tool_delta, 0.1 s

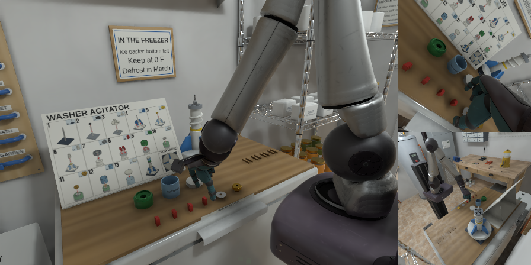R 1 369 561, 17 98 11, -53 0 85, 45, tips 14 6 125, 15 88 125, 6 44 74, -10 40 66, -22 39 60. Base. Camera 432, -1 33 95, 100 4 0

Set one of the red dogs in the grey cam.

R502500507500500500491t500511500i500489500m500500500r500500500l500500500
